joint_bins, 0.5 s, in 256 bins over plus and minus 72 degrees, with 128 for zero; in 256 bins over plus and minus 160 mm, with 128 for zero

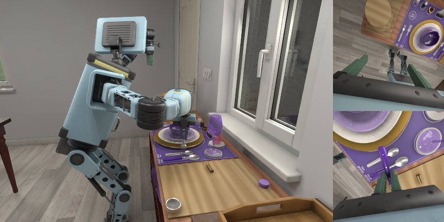R joints 101 71 -80 123 -96 89 -16, 406 -334 120, 0 0 -100, 92 -38 -1, 13. L joints 160 50 -86 107 131 -115 68, 355 246 470, 0 0 -100, 0 -100 0, 110. Torso joints 413. Base. Camera 79 -1151 524, 27 92 -29, 96 -28 -1

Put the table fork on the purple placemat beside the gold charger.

133 105 125 130 128 133 116 0 128 128 128 128 128 128 128 255 128 128 128 128
